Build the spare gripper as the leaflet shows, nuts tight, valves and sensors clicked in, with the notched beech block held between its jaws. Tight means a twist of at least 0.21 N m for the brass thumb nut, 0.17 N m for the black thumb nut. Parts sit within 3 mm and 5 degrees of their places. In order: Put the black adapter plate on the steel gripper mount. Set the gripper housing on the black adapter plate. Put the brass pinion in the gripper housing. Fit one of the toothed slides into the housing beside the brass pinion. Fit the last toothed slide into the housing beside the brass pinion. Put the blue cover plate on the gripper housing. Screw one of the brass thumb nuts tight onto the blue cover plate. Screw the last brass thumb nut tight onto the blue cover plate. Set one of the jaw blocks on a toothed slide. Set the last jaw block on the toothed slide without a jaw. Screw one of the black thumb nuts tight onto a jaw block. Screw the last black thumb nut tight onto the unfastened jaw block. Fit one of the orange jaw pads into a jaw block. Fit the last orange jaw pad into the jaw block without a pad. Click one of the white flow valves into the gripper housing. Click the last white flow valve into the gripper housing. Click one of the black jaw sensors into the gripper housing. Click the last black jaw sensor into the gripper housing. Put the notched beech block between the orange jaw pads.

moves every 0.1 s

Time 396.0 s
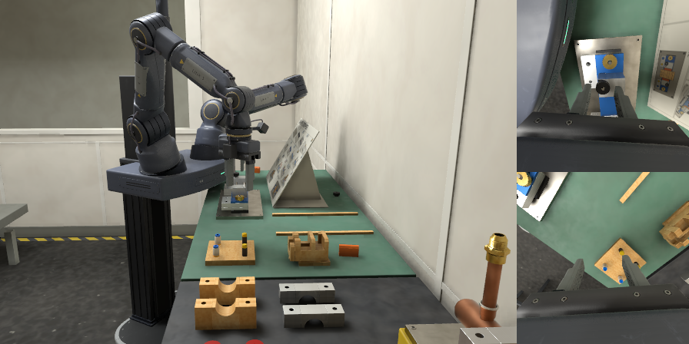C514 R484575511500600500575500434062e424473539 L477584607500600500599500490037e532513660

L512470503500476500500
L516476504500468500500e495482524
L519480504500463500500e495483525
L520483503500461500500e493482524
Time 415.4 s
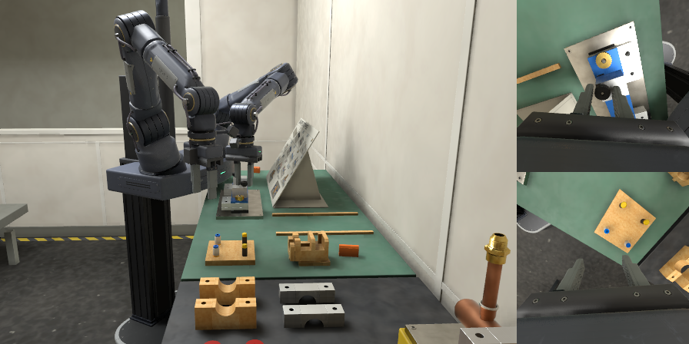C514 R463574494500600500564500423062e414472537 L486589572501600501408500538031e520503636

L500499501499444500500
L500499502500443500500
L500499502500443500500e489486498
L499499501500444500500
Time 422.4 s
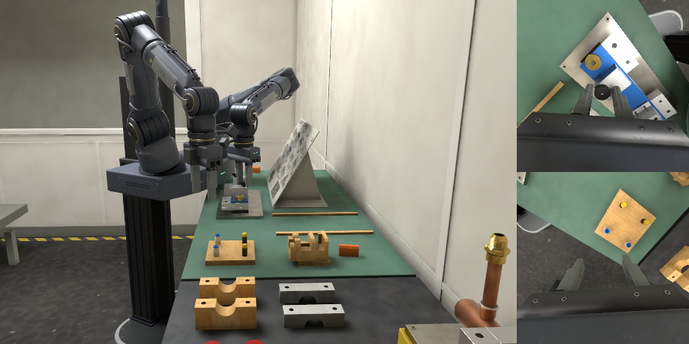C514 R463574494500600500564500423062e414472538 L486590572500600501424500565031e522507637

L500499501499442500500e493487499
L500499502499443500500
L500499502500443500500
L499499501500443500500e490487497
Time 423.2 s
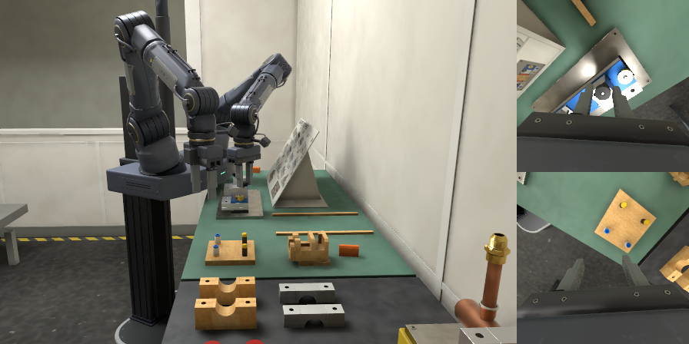C514 R463574494500600500564500423062e414472537 L486590572500600501438501421031e514495636

L499499501499444499500
L499500502499443500500
L500499502499444500500e487488498
L500499501500447500500
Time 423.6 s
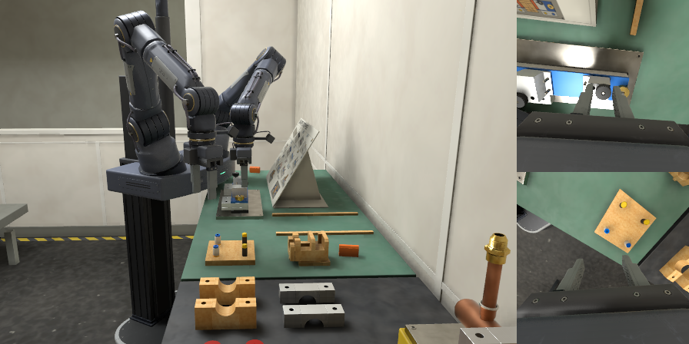C514 R463574494500600500564500423062e414472537 L486590572501600500514500401031e508490635

L500499501500466500500
L499499501500486500500
hold
L500499501500500500469
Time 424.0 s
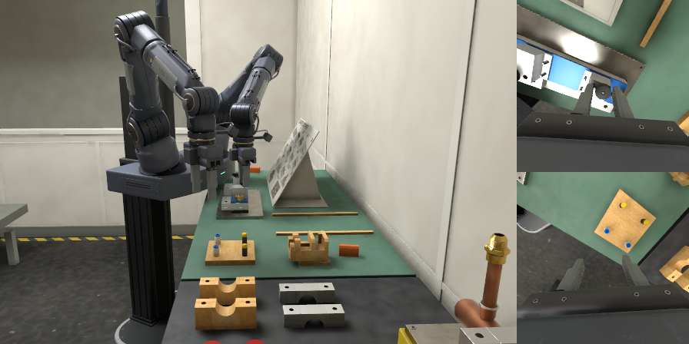C514 R463574494500600500564500423062e414472538 L486589572500600501535501406031e506488634

hold
hold
hold
hold
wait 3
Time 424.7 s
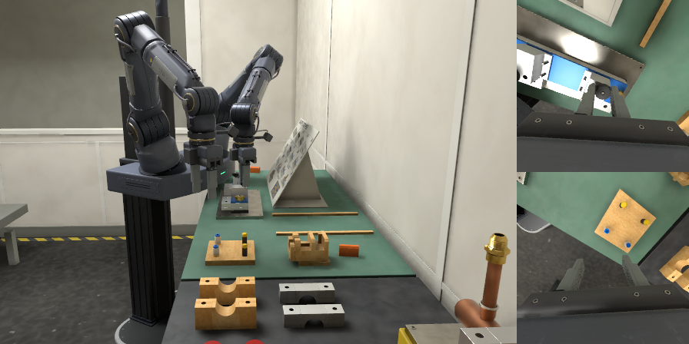C514 R463574494500600500564500423062e414472537 L486589572500600501535501406024e506488634

L499500502500522500500
L499500502500545500500e514512503
L500500502500556500500
L500500501500556500500
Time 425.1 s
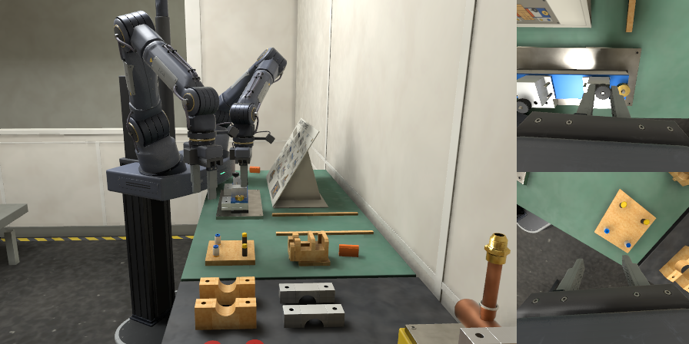C514 R463574494500600500564500423062e414472537 L486589572501600501486501401024e510491635

L500500501500557500500e515515503
L499500501500558500500
L500500501500558501500
L499500501500558501500e513517502
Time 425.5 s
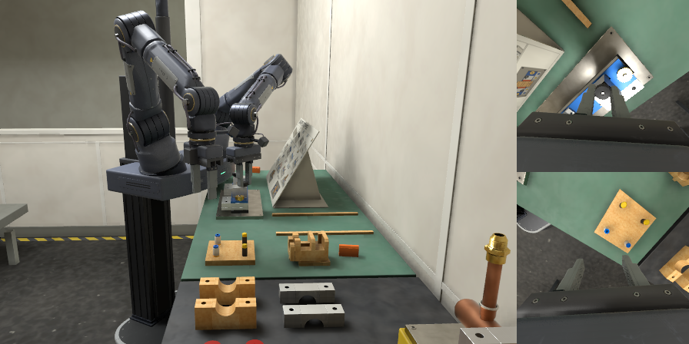C514 R463574494500600500564500423062e414472537 L486589572501600500425501433024e515496636

L499500501500558500500
L499500501500557500500e511517501
L499500501500557500500
L499500501501556500500
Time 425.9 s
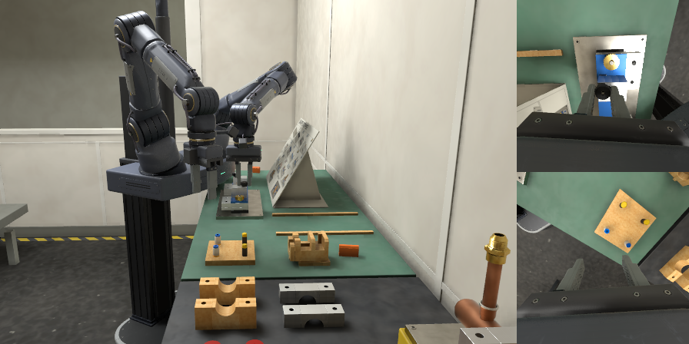C514 R463574494500600500564500423062e414472538 L486589572501600500400501509024e519503637

L499500501501556500500e509516500
L499500501500558501500
L500500502500557501500
L499500502500558500500e507514500
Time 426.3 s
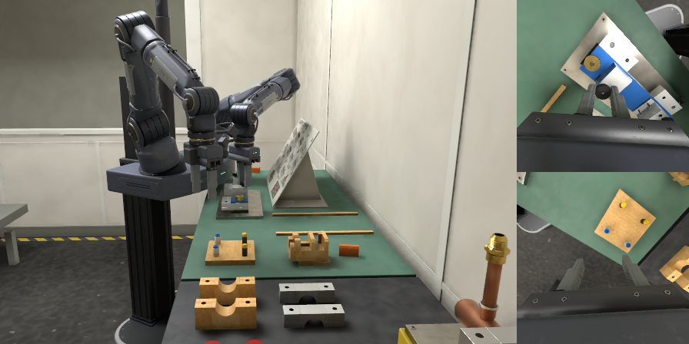C514 R463574494500600500564500423062e414472538 L486590572500600500445500584024e522508637

L499500502500556500500
L499500502501557500500e507515500
L499500502501557501500
L499500501501557500500
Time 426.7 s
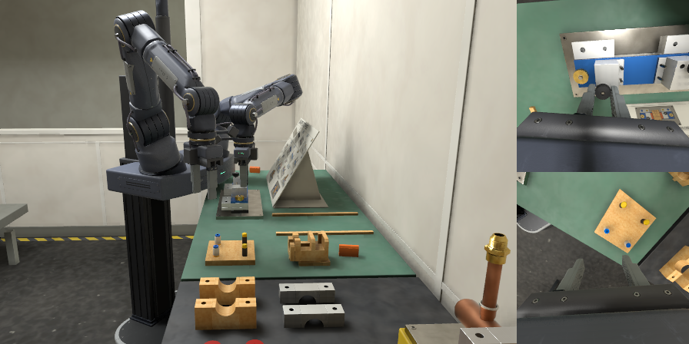C514 R463574494500600500564500423062e414472537 L486590572501600500522500598024e525514637

L500500502501558500500e504512500
L500500502500557500500
L500500502500556501500e505514501
L500500502501557500500
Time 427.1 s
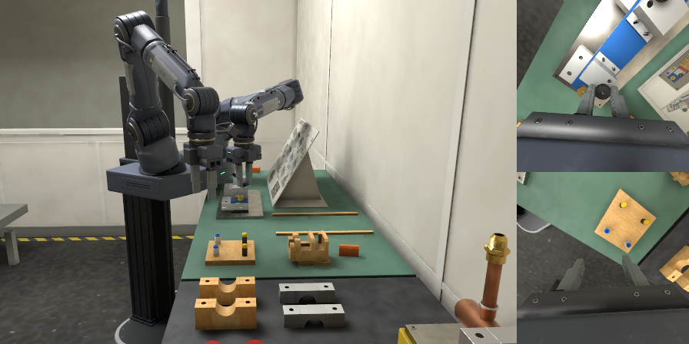C514 R463574494500600500564500423062e414472537 L486590572501600500580499560024e526518637

L500500502500558500500e503513499
L500500502500554500500
L500500502500534500500
L499500502500514500500
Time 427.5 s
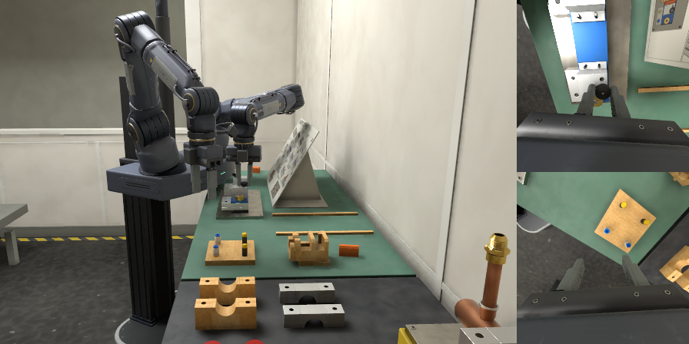C514 R463574494500600500564500423062e414472538 L486590572500600500599500485024e527522637

hold
hold
L499500502500499500515
L499500502500499500507
hold
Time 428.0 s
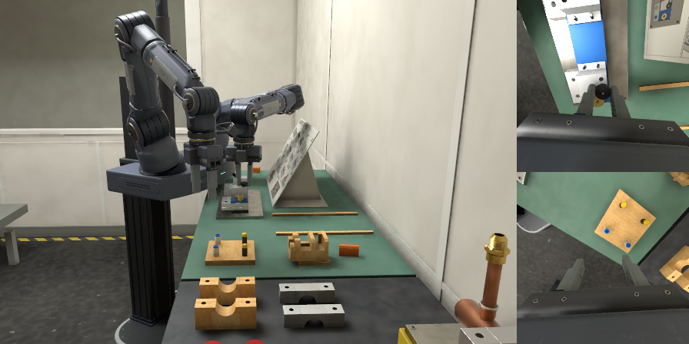C514 R463574494500600500564500423062e414472538 L486590572500600500599500483024e527522637

hold
L500499501500496500500
L500499501500478500500e499498499
L500499501500457500500
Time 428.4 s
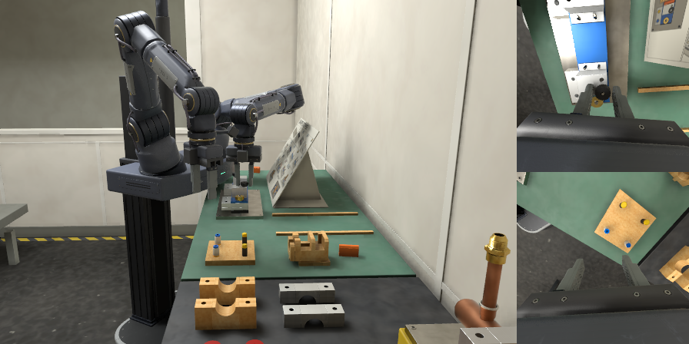C514 R463574494500600500564500423062e414472538 L486590572500600501600500494031e527521637

L499499501500445500500e498493500
L500499501500444499500
L500500501500443499500e497490500
L500499501499442500500
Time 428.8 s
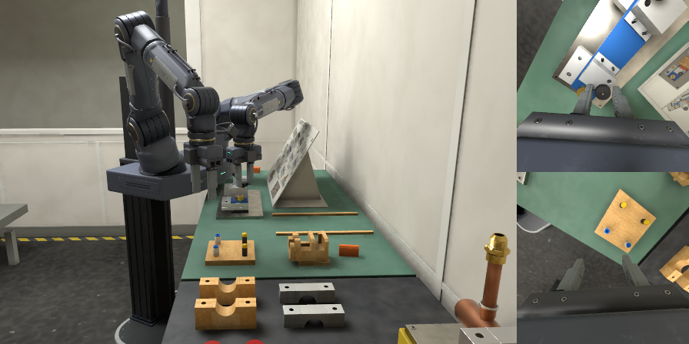C514 R463574494500600500564500423062e414472538 L486590572501600501575499566031e526517637

L499499501499443500500e497491500
L499499502500444500500
L499500502500443500500e496491499
L500499501500442499500
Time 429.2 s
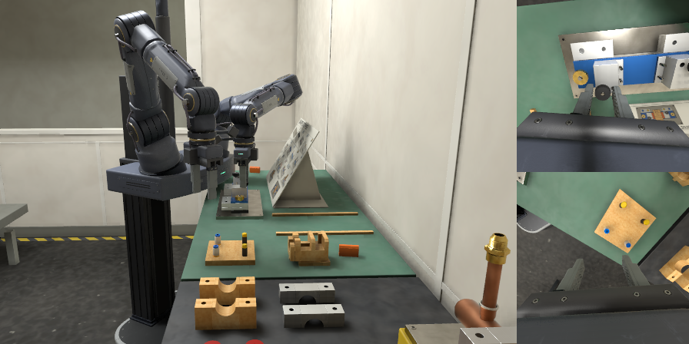C514 R463574494500600500564500423062e414472537 L486590572500600500504500600031e524513637

L500499501500443500500e495489499
L500499501500443500500
L500499502500443500500e495489500
L499499501500443499500
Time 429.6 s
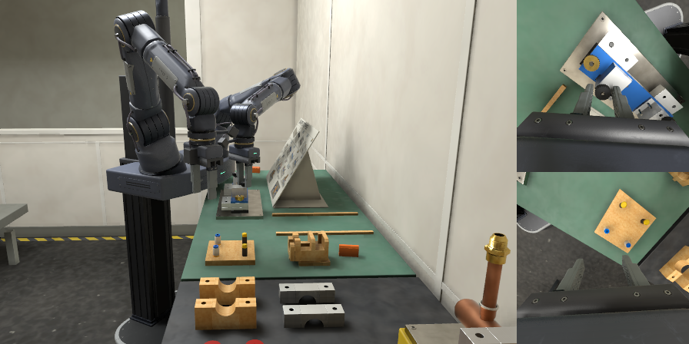C514 R463574494500600500564500423062e414472537 L486590572500600501431500572031e522507637

L499499501499443500500e493488499
L500500501499444500500
L500499502500443500500e492488499
L499499501500443500500
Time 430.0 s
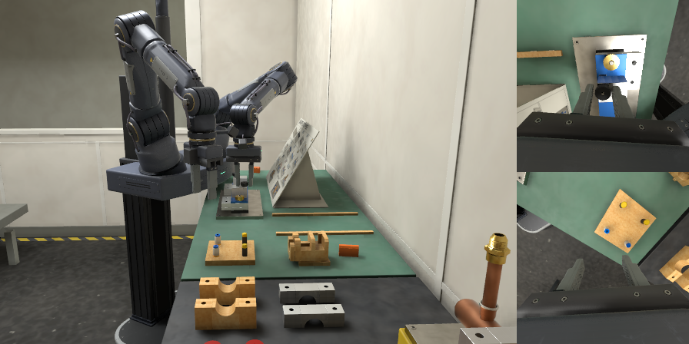C514 R463574494500600500564500423062e414472537 L486590572500600500400500499031e519502636

L500499501500443500500e491488498
L500499501500444500500
L500499502500444500500e490487498
L499499502499443499500
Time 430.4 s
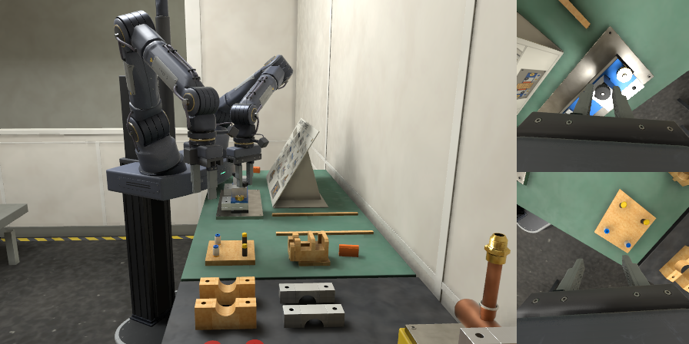C514 R463574494500600500564500423062e414472537 L486590572500600501431501427031e514496636

L499499502499443499500e488487498
L499499501500443500500
L500500501500443500500
L500499501499446500500e487488497
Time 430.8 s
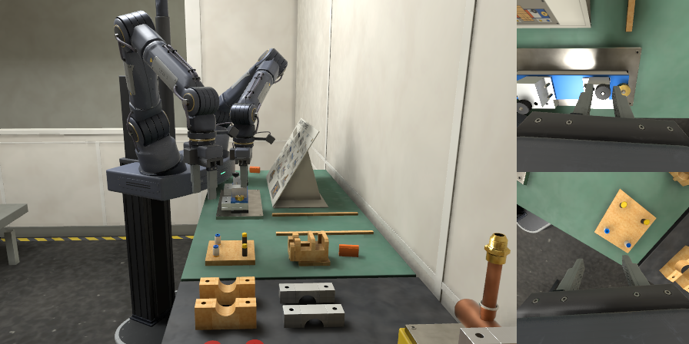C514 R463574494500600500564500423062e414472537 L486590572500600501494501400031e509490634

L500499502499465500500
L500499502500487500500
hold
L499500501500500500469
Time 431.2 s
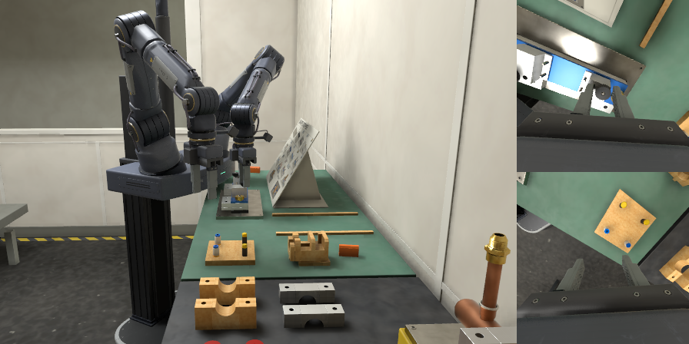C514 R463574494500600500564500423062e414472537 L486590572501600501535500406031e507488634

hold
hold
hold
hold
hold
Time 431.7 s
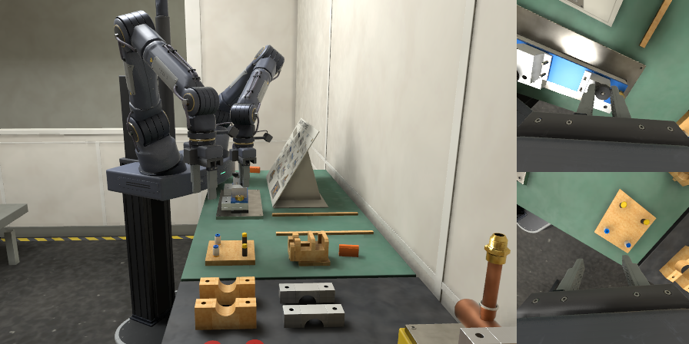C514 R463574494500600500564500423062e414472537 L486590572500600501535500406024e507488634

hold
hold
L500499501500523500500
L500499501500545500500
L500499501500556500500e516515503
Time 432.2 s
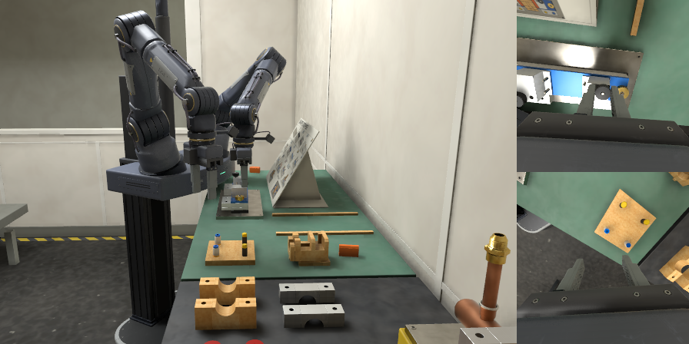C514 R463574494500600500564500423062e414472537 L486590572501600500496500400024e508490634

L500499501500557500500
L500499501500557500500
L499499501500558500500e513516502
L499499501500556500500
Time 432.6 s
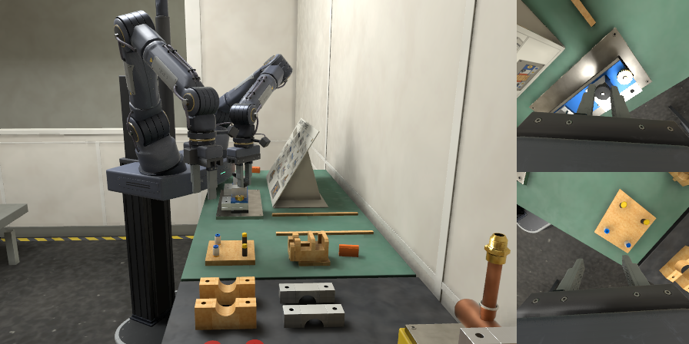C514 R463574494500600500564500423062e414472537 L486590572501600500425501434024e514496636

L500499502501557500500
L500499502501556500500e511516501
L499499502500557500500
L500499501500557500500
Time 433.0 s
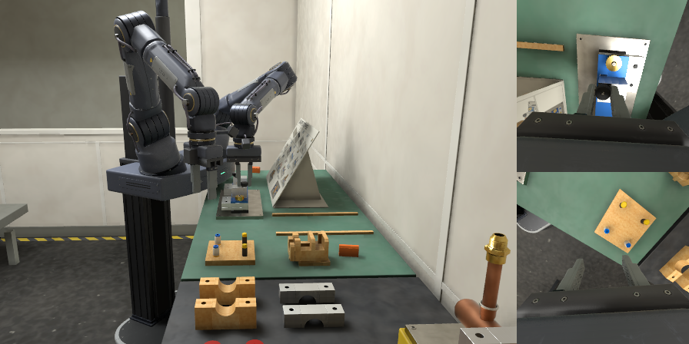C514 R463574494500600500564500423062e414472538 L486590572500600500400500498024e519502637

L499499501500557500500e509515500
L500499501500557500500
L500499502500556500500
L500499502501557500500e507515500
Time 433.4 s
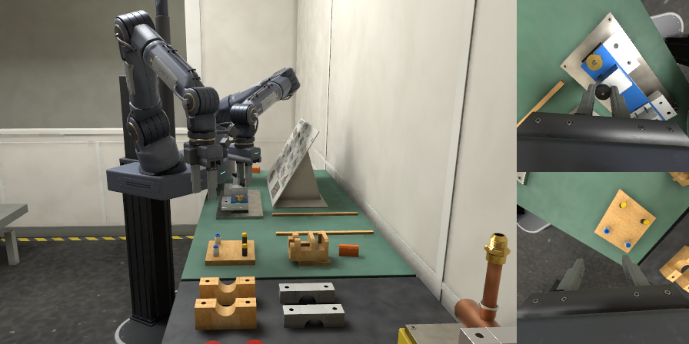C514 R463574494500600500564500423062e414472537 L486590572501600500437500578024e522507637

L499499502501557500500
L499499501500557500500
L499499501500557500500e505513500
L499499501500557500500
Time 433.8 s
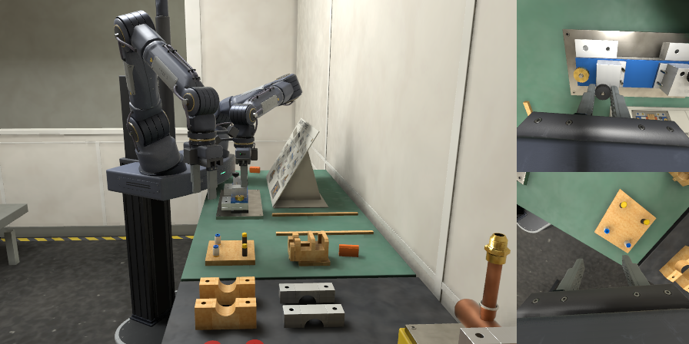C514 R463574494500600500564500423062e414472537 L486590572501600500512500599024e524513637

L500499502501557501500e505514500
L500499502501557501500
L500499502500557500500e504512500
L499499502500557500500
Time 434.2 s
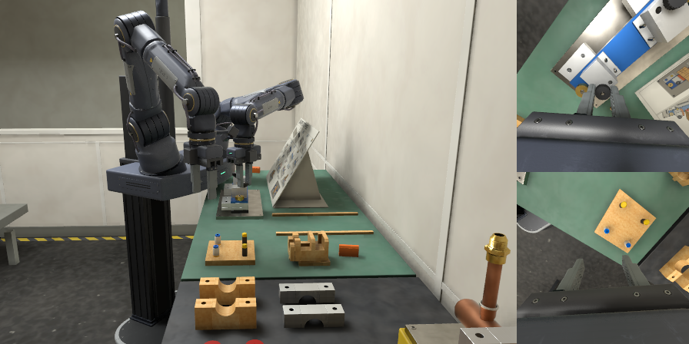C514 R463574494500600500564500423062e414472538 L486590572500600500573500568024e526517637

L499499502500558500500e503512499
L499499502500557500500
L500499502500552500500e503511500
L500499502501535500500
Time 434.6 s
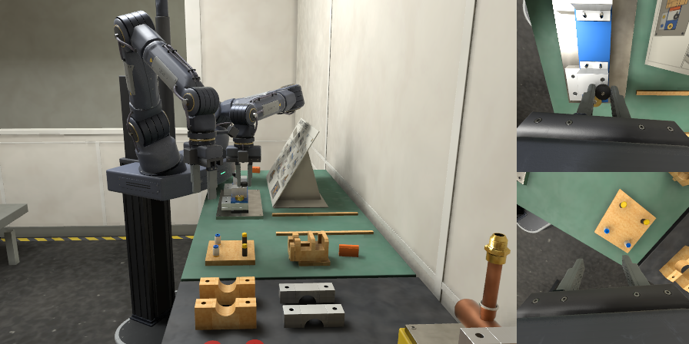C514 R463574494500600500564500423062e414472538 L486590572501600500599499489024e527522637

L500499501501514500500
L499499502500503500500
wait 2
L500499501500500500514
L500499501500500500507
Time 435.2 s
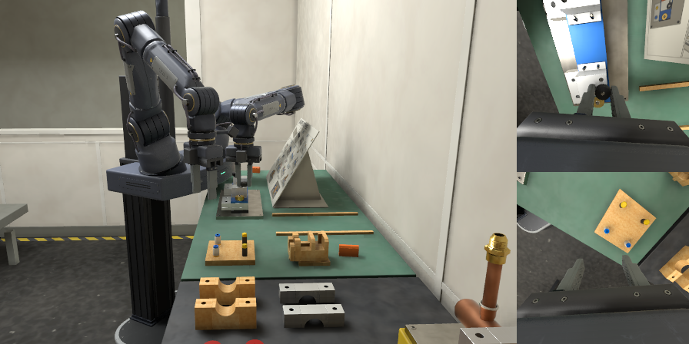C514 R463574494500600500564500423062e414472538 L486590572501600500598499483024e528522637

hold
hold
hold
hold
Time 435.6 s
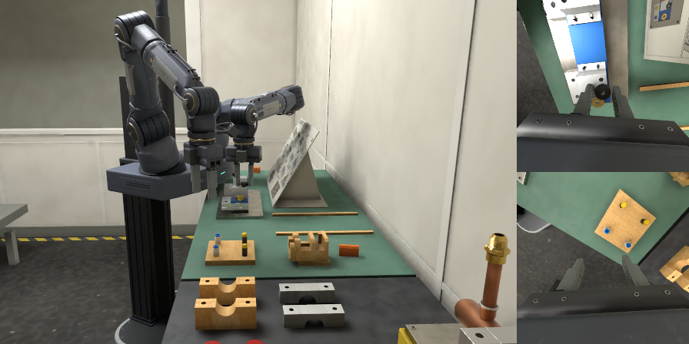C514 R463574494500600500564500423062e414472537 L486590572501600500598500483031e528522637

L500500502500496500500
L500500502500478500500
L499499501500458500500e498494499
L499499501500447500500
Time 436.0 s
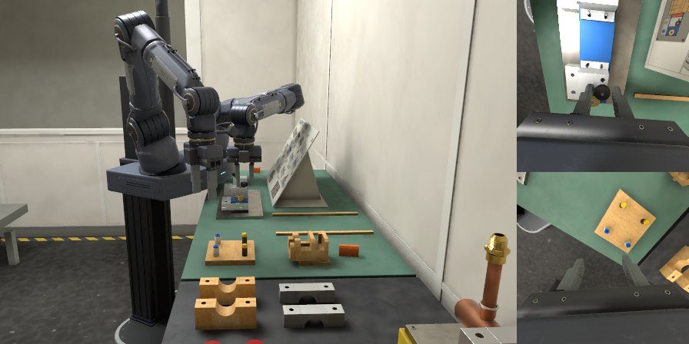C514 R463574494500600500564500423062e414472537 L486590572501600501600499503031e527521637

L499499501500445500500e498493500
L500499501499445499500
L499499501499444499500e497491500
L499499502500444500500
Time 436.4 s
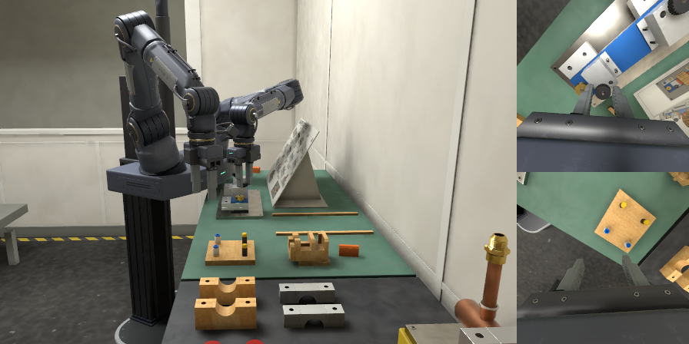C514 R463574494500600500564500423062e414472537 L486590572501600500561499579031e526517637

L500500502500446500500
L500499501500446500500e496490500
L500499501500445500500
L500499501500445500500e496490500
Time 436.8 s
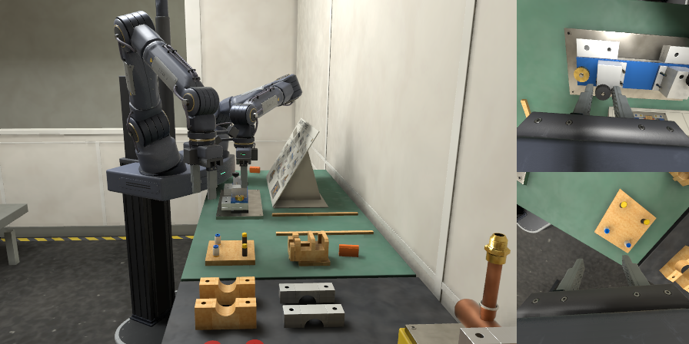C514 R463574494500600500564500423062e414472538 L486590572500600501489499599031e524512637

L500499501500444499500
L499500502500444499500e495489499
L499499501499444500500
L499499502499445500500
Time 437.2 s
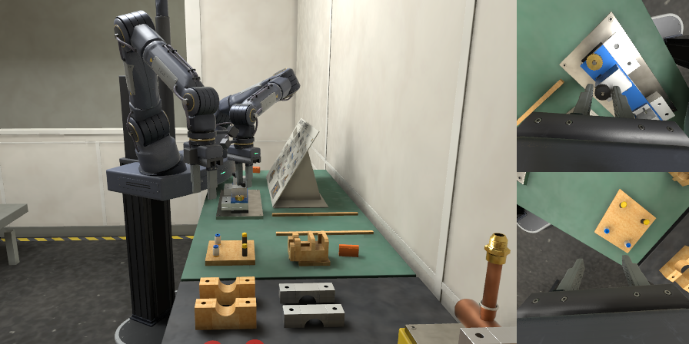C514 R463574494500600500564500423062e414472537 L486590572501600501422500562031e522507637

L500499501500444500500e493488499
L500500501500444500500
L500499501500445500500e493489499
L499499502500445500500
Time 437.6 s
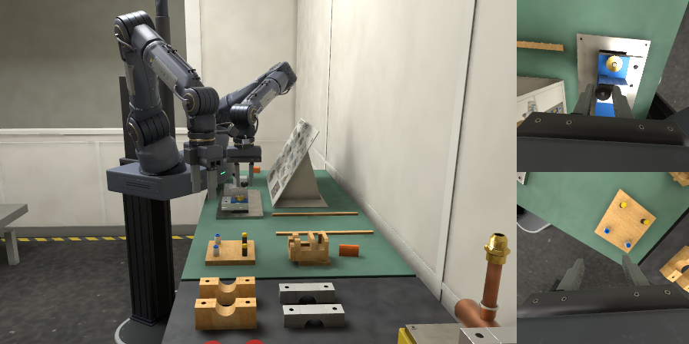C514 R463574494500600500564500423062e414472537 L486590572501600501400501497031e518502636

L499499502500445500500e491488498
L499499501499445500500
L500499501499445499500e490487498
L500499501500444499500
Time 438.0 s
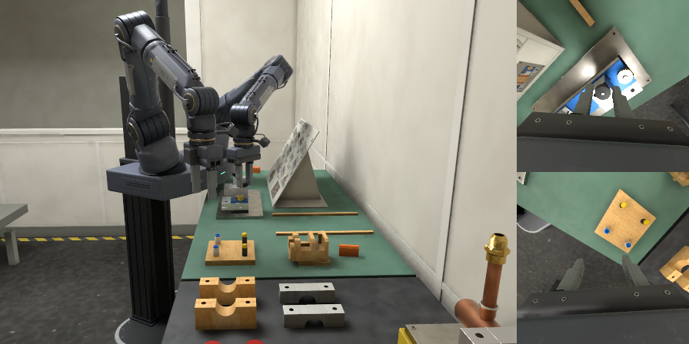C514 R463574494500600500564500423062e414472537 L486590572501600500438501422031e514496636

L500499501500447500500
L500499501499466500500
hold
hold
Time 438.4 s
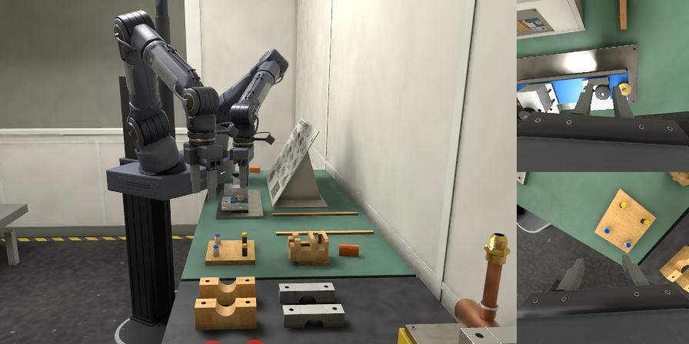C514 R463574494500600500564500423062e414472537 L486590572501600500483500401031e510492635

L499500502500501500469
hold
L499499501500500500500
hold
hold
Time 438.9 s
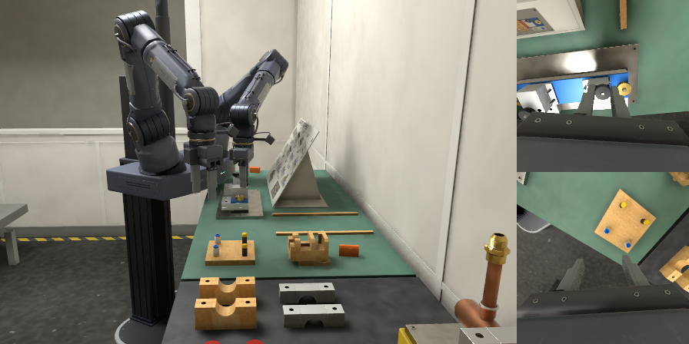C514 R463574494500600500564500423062e414472537 L486590572501600500483500401024e510492635

hold
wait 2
L500499502500522500500e508509502
L500499502500543500500
L500499502500554501500
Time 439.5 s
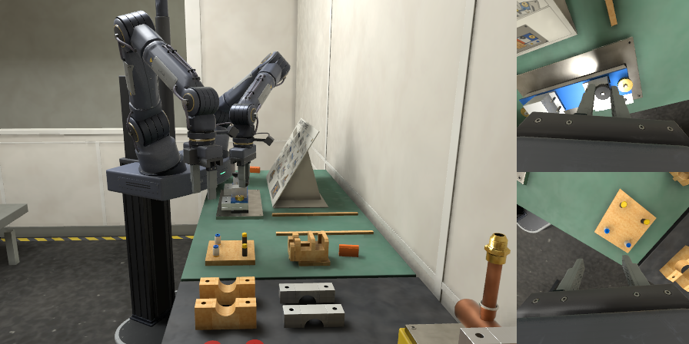C514 R463574494500600500564500423062e414472537 L486590572501600500456501410024e513495636

L500499501501556500500e513516501
L500499501501556500500
L500499501500555500500
L499499501500555500500e510515502
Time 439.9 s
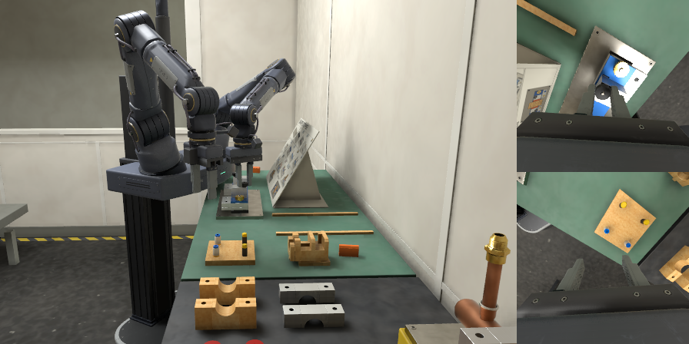C514 R463574494500600500564500423062e414472537 L486590572500600500405500468024e517500636

L499499502500554500500
L499499502501555500500
L500499502501554500500e508514500
L500499501500556500500
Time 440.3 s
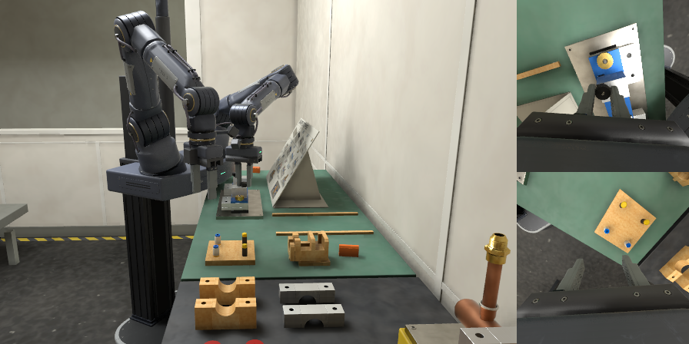C514 R463574494500600500564500423062e414472538 L486590572501600501410500543024e521506637

L500499501500555501500
L499499501500556500500e506514500
L499499501500555500500
L499499502500554500500
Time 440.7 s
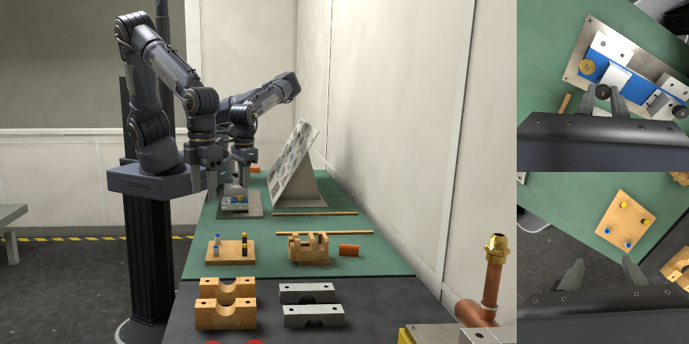C514 R463575494500600500564500423062e414472538 L486590572501600500465500594024e524511637

L500499502500556500500e506514500
L500499502501556500500
L500499501501556500500
L499499502500554500500e504512500
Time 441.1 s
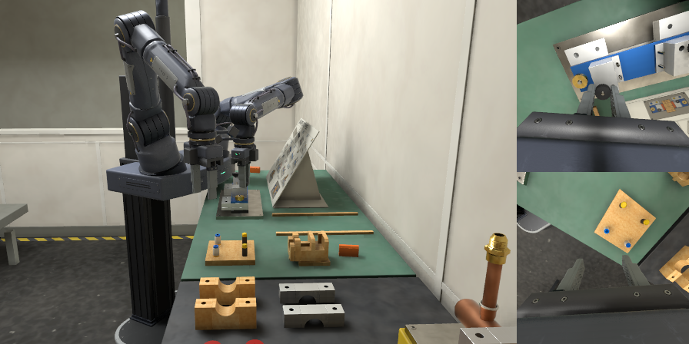C514 R463574494500600500564500423062e414472537 L486590572501600500533499594024e525516637

L499499502500555500500
L499499502501555500500
L500500502501551500500e503510500
L500499502500534500500
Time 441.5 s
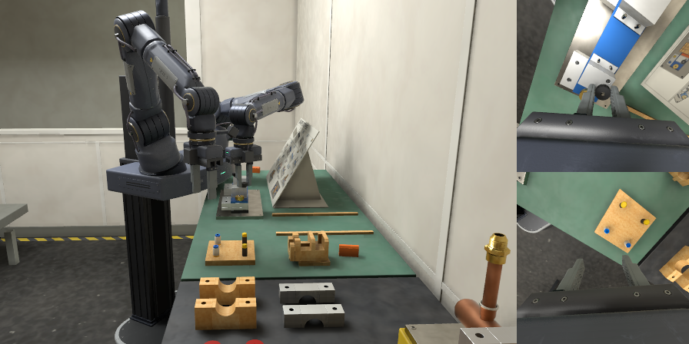C514 R463574494500600500564500423062e414472537 L486590572501600501593499537024e527520637

hold
L500499501500503500500
hold
hold
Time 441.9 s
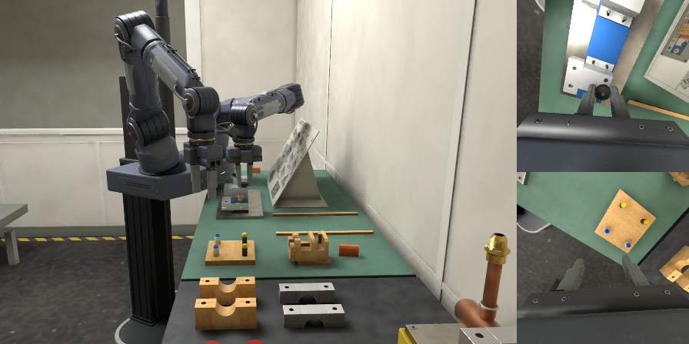C514 R463574494500600500564500423062e414472537 L486590572500600500597500526023e527521637

L500499501500516500500
L500499501500528500500
L500499501500523500500
L500499502500511500500
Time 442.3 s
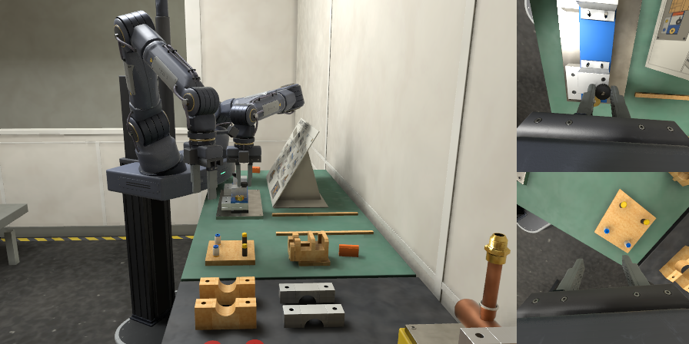C514 R463574494500600500564500423062e414472537 L486590572500600500600500500024e527521637

hold
hold
L500499502500501499515
L500499502500500499513
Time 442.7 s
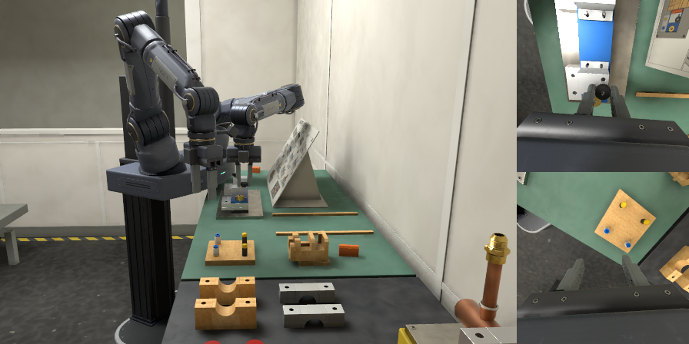C514 R463574494500600500564500423062e414472537 L486590572500600500600500499023e527521637

hold
hold
L499500501
hold
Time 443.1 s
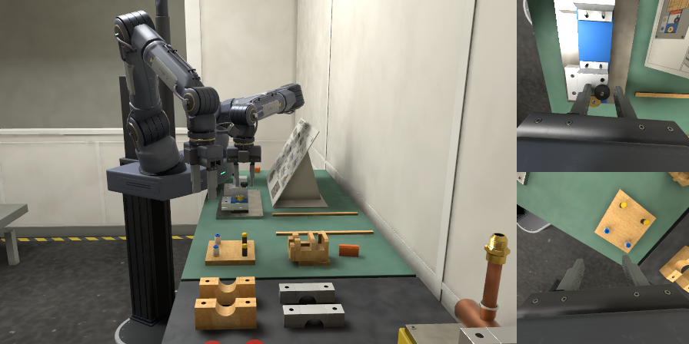C514 R463574494500600500564500423062e414472537 L486590572501600501600499499036e527521637

hold
hold
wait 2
L499487502e501498503
L499475502
